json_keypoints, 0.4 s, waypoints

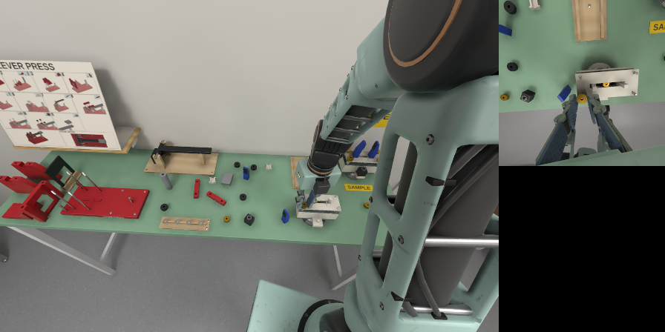R 368 85 122, 0 1 -100, 40 -91 -1, 21. Base. Camera -6 157 712, 61 18 -77, 29 -96 0
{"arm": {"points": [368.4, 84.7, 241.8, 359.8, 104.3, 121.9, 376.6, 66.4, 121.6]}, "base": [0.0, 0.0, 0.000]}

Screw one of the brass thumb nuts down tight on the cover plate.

{"arm": {"points": [367.8, 86.6, 242.8, 362.2, 104.0, 122.7, 373.7, 68.6, 122.8]}}
